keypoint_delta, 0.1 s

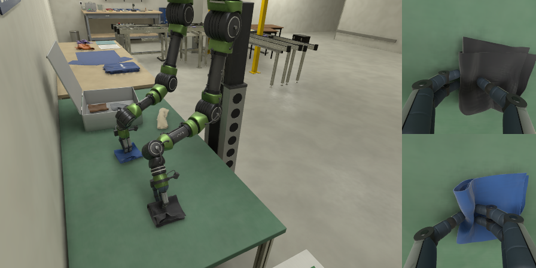R -386 801 1147, 3 100 -5, 62 -6 -78, 16, tips 0 -15 141, 12 18 144, -12 18 144. L -132 800 764, 2 100 -3, 48 -4 -88, 29, tips 0 23 144, 12 -23 146, -12 -23 146. Base. Camera 817, 2 51 86, 100 -4 0

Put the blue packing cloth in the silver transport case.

R502503498510499488490501513t500512496i500488497m500488497 L502504497487501526515499475t500481493i500516496m500515496 B500500500
